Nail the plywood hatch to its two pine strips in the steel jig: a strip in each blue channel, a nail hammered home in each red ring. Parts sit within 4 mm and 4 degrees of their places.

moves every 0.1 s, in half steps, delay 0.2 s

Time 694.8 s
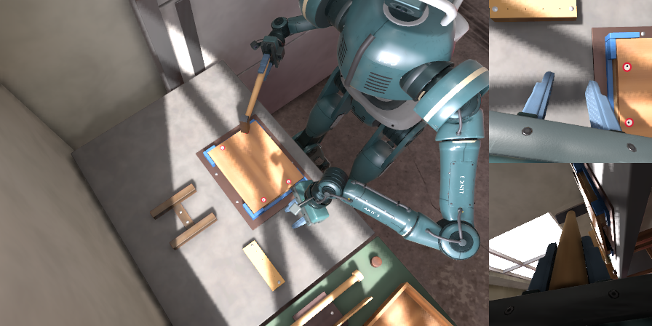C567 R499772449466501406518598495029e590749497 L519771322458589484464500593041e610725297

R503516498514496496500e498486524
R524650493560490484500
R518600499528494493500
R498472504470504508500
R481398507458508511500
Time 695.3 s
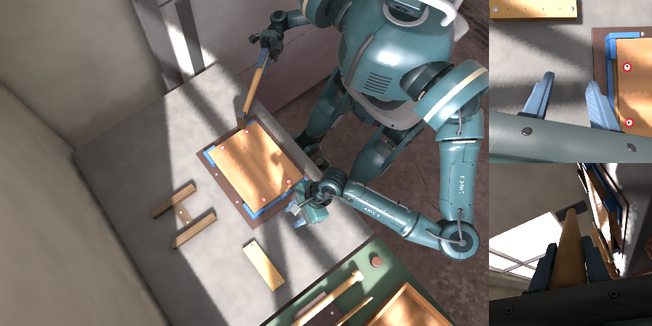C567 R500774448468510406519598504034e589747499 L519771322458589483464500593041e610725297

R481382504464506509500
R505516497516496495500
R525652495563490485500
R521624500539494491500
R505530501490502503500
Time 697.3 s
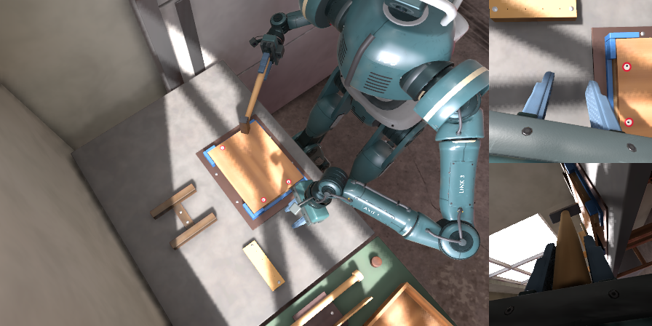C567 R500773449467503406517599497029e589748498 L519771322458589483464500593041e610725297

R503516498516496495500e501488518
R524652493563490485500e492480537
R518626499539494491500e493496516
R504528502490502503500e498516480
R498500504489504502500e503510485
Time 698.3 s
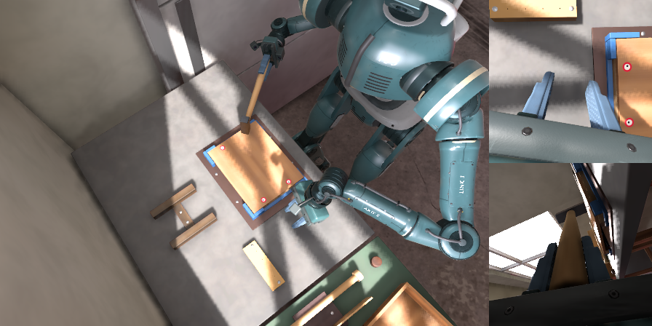C567 R500775449467501406516599495029e589749498 L519771322458589484464500593041e610725297

R494448506483502503500
R485394506467504510500
R484384505464504509500
R502516496514498496500
R524648493558490485500
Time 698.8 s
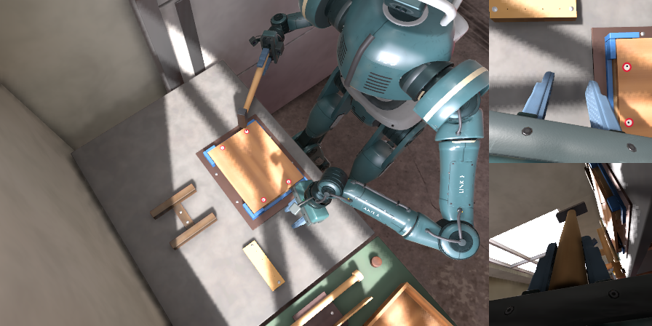C567 R498760450465488407513598482029e590748497 L519771322458589484464500593041e610725297

R518600499528494493500
R497472502471504510500
R482398506458508511500
R482378506464504509500
R504516500516496495500e499482526
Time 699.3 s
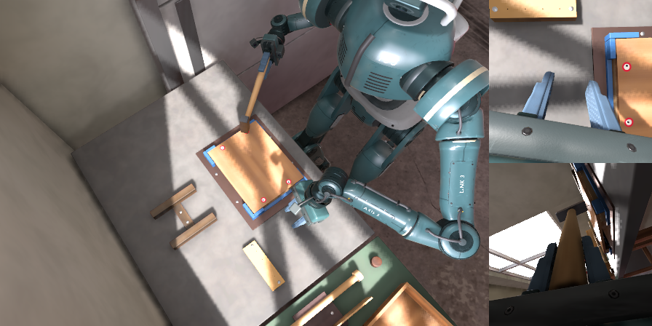C567 R499768450465494406515598489029e590749497 L519771322458589484464500593041e610726297

R524650493560490484500e492474546
R516602500530494492500e495494515
R498472504471504510500e503520473
R483398507456508512500e509514472
R481378504462506510500e508516470
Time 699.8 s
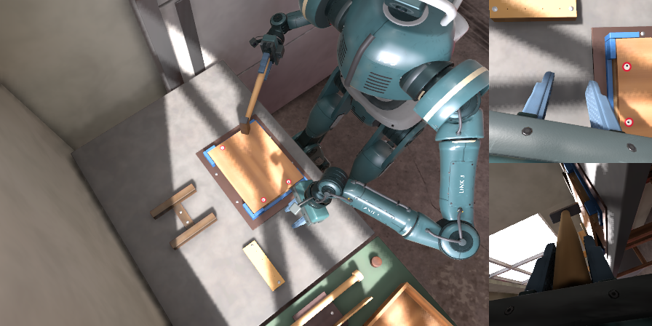C567 R500773449467503406517598497029e589747499 L519771322458589483464500593041e610725297

R502502499511498498500e504506486
R522644494560490484500
R521640497546492487500
R507538500495500503500
R498504504494504501500
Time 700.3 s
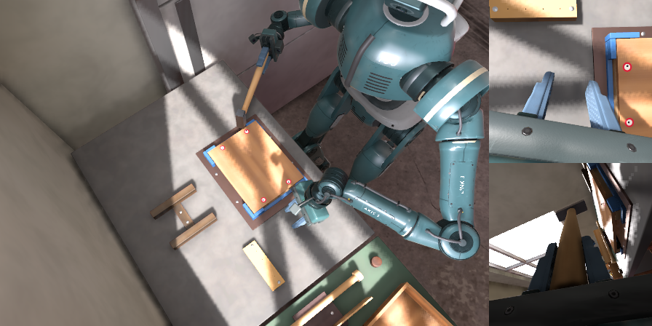C567 R500774449468509406519598503033e589749497 L519771322458589483464500593041e610725297

hold
R499504503507500496500
hold
R500504500506500499500
R499486503499500503500
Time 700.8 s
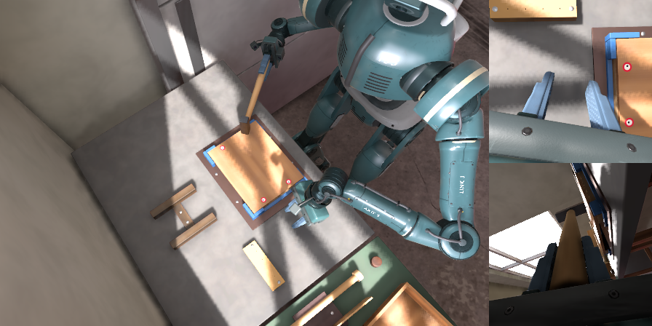C567 R500776449467501406517598495029e589750495 L519771322458589483464500593041e610725297

R496460505490500506500
R487410505474502511500
R482370506457506513500
R496468500495500503500
R521630492553490488500
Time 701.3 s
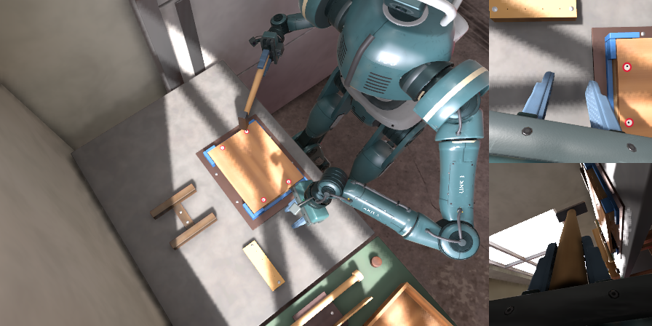C567 R498763450466490407512598485029e590750495 L519771322458589484464500593041e610725297

R521630497544492488500
R504502502484502505500
R487416505463506508500
R478362506454506513500
R496466500495500503500
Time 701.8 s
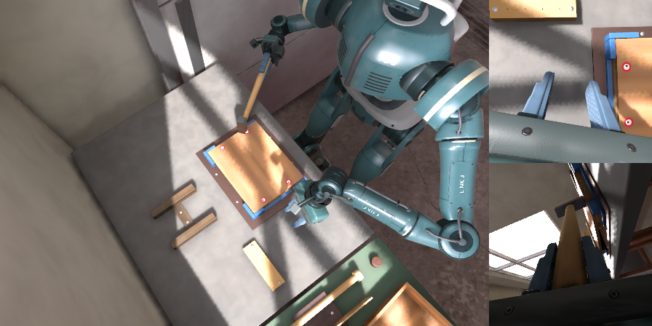C567 R499771450466499406515599494029e590750495 L519771322458589484464500593041e610725297

R522630494555490487500
R524650498550492487500
R508548502498500501500
R498506501493504500500
hold
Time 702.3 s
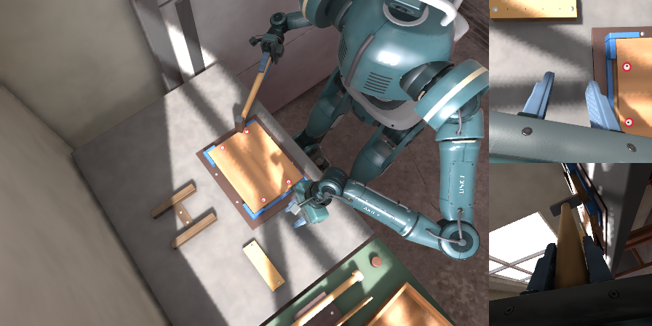C567 R501777450468504405515599500031e589750495 L519771322458589483464500593041e610725297

hold
hold
R501490502
R501476502502498499500
R498468501489490502500
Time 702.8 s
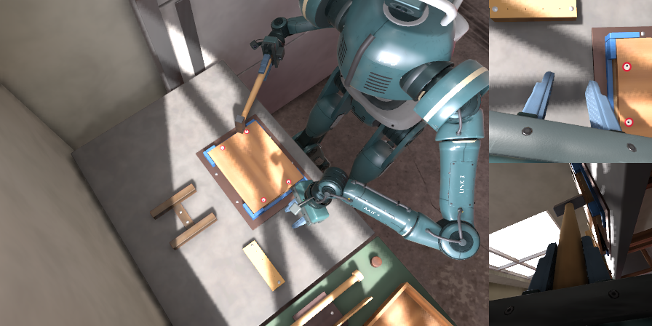C567 R500776450467502406515599497029e590750495 L519771322458589484464500593041e610725297

R494454501472484504500
R488408503458490508500
R486394504466500508500
R502518496514498496500e499486522
R519648493558492485500e492476542
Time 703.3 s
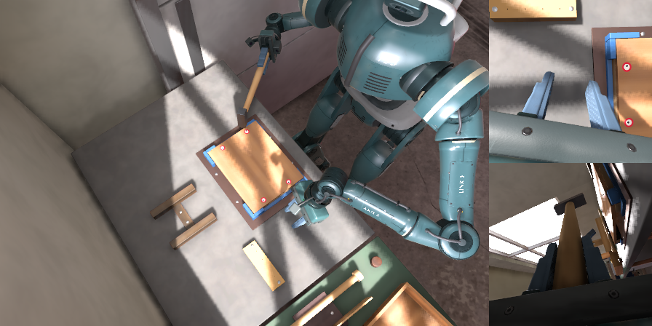C567 R498760450474486404513597482029e586751497 L519771322458589484464500593041e610725297

R514600501528496493500e495494515
R498470504470502508500e502518476
R487396505458506511500e507512475
R486380504465504511500e507502489
R503518498516498495500e502488515
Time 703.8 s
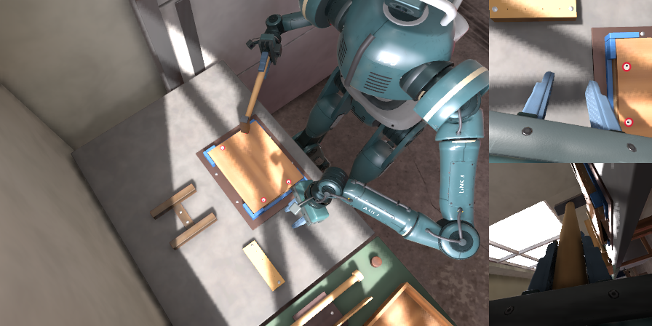C567 R499768450475492404515598488029e586751499 L519771322458589484464500593041e610725297

R519654496562492483500e493482532
R516626500538494490500e492496514
R504526502490500503500e497516483
R498498501488502503500e504510486
hold
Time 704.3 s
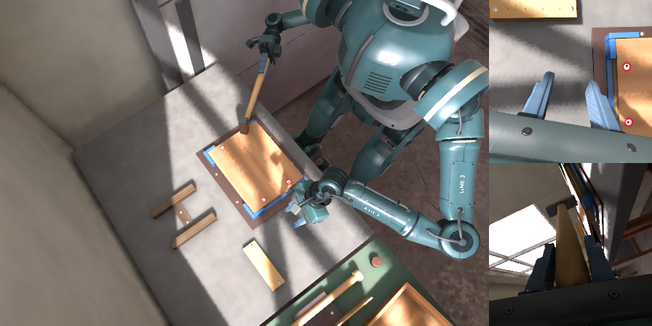C567 R500777450476504403518598500033e585750500 L519771322458589483464500593041e610725297

R501504502
hold
R501500502503500498500
R498478501496500500500
R495448503484500505500
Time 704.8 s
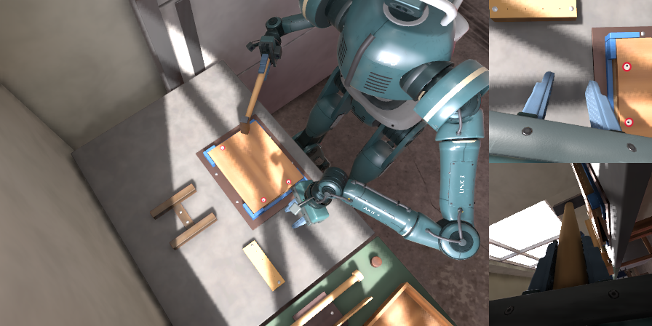C567 R500776450475499403517598495029e585750500 L519771322458589484464500593041e610725297

R490394503467502510500
R490384503464502509500
R501516497514498496500
R516650495558494485500
R512600500528496493500
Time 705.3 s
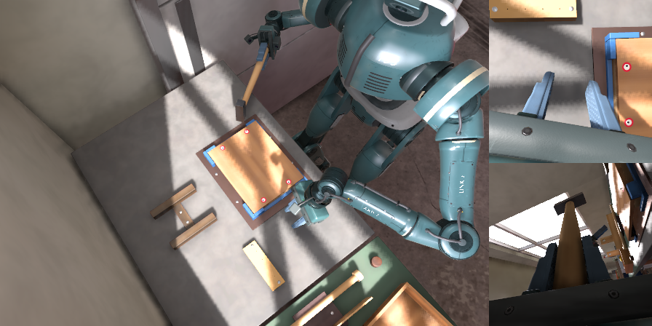C567 R499758450475485404513597481029e586749500 L519771322458589484464500593041e610725297

R499470503470502508500
R487394505456504512500
R488378503462504510500
R503514498516498495500
R516652495562492483500
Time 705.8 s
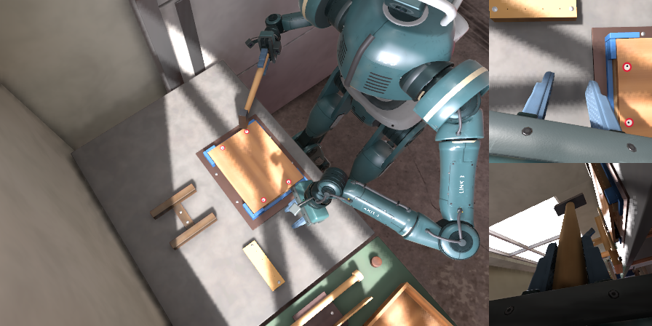C567 R499761450475485404513597482029e586751498 L519771322458589484464500593041e610725297

R513628502538496490500
R504530502489502504500
R499498503488502503500
hold
R501504502506500499500
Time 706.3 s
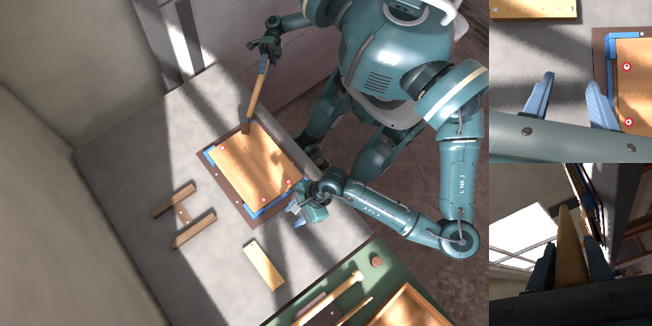C567 R500776450476499403517598495029e584751499 L519771322458589484464500593041e610725297

hold
R501500502503500498500
R498480504495502499500 L500500500
R493448504482502501500
R489394504466504508500e509496499
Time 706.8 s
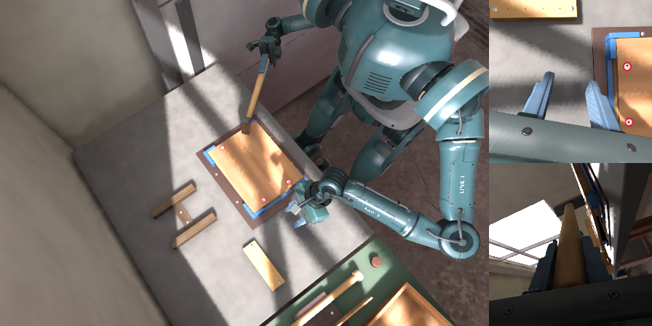C567 R500776450476500403518598495029e585751499 L519771322458589484464500593041e610725297

R490382503464504509500e508496498
R502516496514498496500e500488516
R515648494560492484500e490484531
R510600501528496493500e492500509
R499472503468502509500e501520474
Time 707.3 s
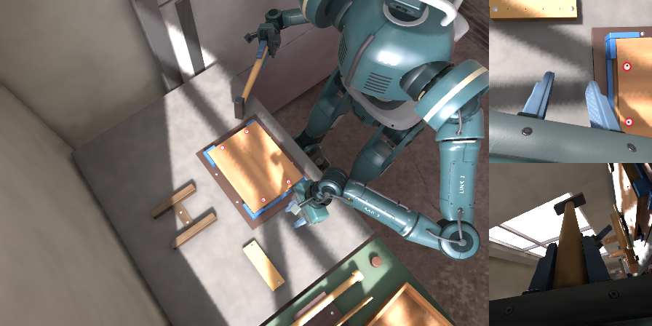C567 R499769450475500403519598495029e585747504 L519771321458589484464500593041e610725297

R490396506456506512500e508514474
R489378504465504511500e509502488
R502514499516498495500e500486516
R514648496560492484500e490482534
R512600500530496492500e493498511
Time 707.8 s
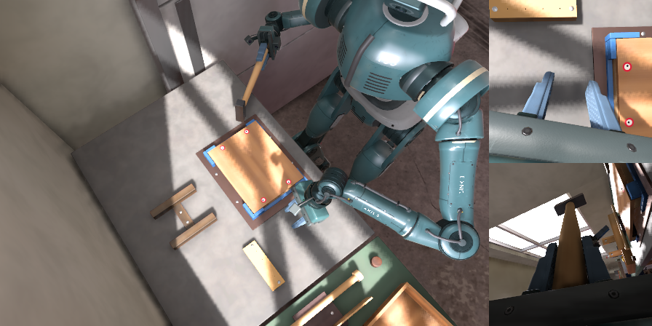C567 R498758451474485405514597481029e586749501 L519771322458589484464500593041e610725297

R499472503470502508500e503520473
R489396504454506513500e508514474
R488378503462504510500e509504488
R502514499518498494500e503486517
R516650495564492484500e491480536
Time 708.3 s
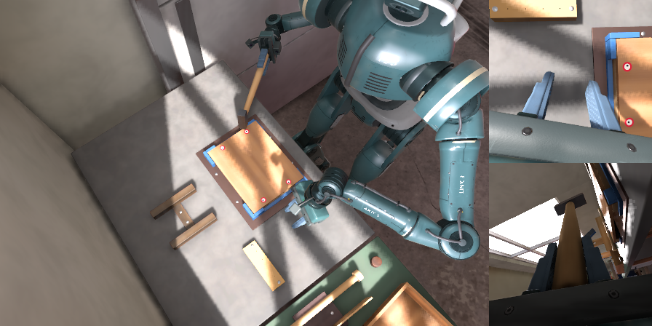C567 R499761451474485405514597481029e586750500 L519771322458589484464500593041e610725297

R513626502538496490500e492496514
R504528502489500504500e497520479
R499498503486502504500e501512486
hold
hold
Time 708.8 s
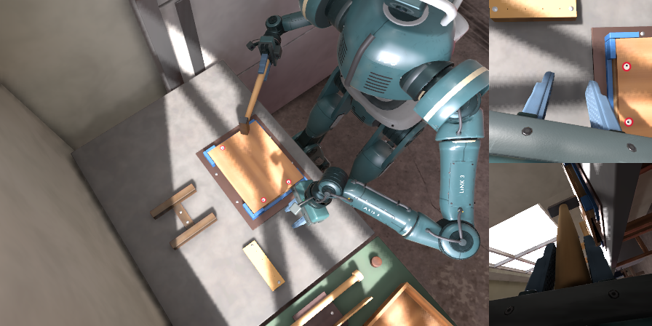C567 R500776450476500403519598495029e584750501 L519771322458589484464500593041e610725297

R500502500
R500498500
R499478503497500502500
R496448505485500506500
R489394504467502510500
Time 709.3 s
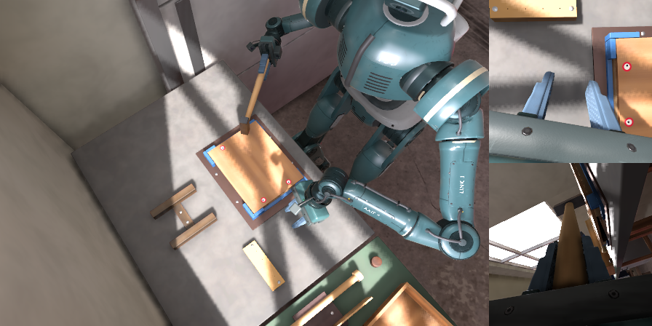C567 R500776450475500403519598495029e585750502 L519771322458589484464500593041e610726297

R489384502462502510500
R502514496512498497500
R516646495560492484500
R511600503530496492500
R499474503468502509500
